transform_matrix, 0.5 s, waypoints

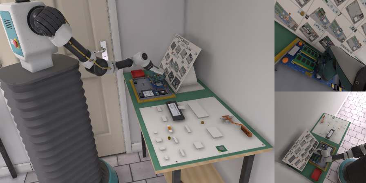R 611 -249 13, 4 0 -100, 81 -58 3, 0, tips 18 37 103, 19 57 104, 6 43 72, -10 40 64, -21 39 58. Base. Camera -406 -1114 642, 61 65 -46, 70 -71 -7
matrix: 0.583 0.811 0.040 0.611 0.812 -0.584 -0.003 -0.249 0.021 0.035 -0.999 0.013; gripper: 0.000; thumb: 0.018 0.037 0.103; index: 0.019 0.057 0.104; middle: 0.006 0.043 0.072; ring: -0.010 0.040 0.064; little: -0.021 0.039 0.058
base: 0.000 0.000 0.000

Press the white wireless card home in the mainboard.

matrix: 0.583 0.813 0.007 0.603 0.813 -0.583 0.004 -0.247 0.008 0.004 -1.000 -0.010; thumb: 0.018 0.038 0.105; index: 0.019 0.056 0.106; middle: 0.006 0.044 0.067; ring: -0.010 0.041 0.059; little: -0.021 0.040 0.054
